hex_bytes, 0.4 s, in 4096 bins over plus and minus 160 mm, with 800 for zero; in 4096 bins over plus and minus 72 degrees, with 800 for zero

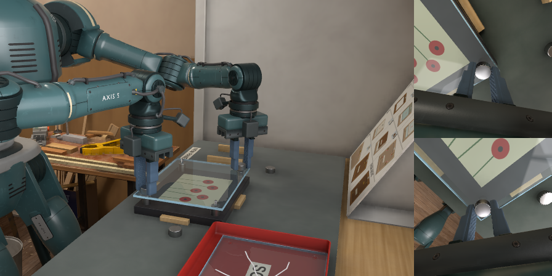R -117 362 868, -1 100 0, 73 1 -68, 24. L 90 363 1023, 0 100 0, 90 0 43, 24. Base. Camera 431, 1 28 96, 100 -2 0

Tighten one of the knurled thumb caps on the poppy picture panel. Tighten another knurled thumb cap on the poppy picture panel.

8007FA8027F27FEDA4FFF7FA8028027FF80EDAAFFF800800800
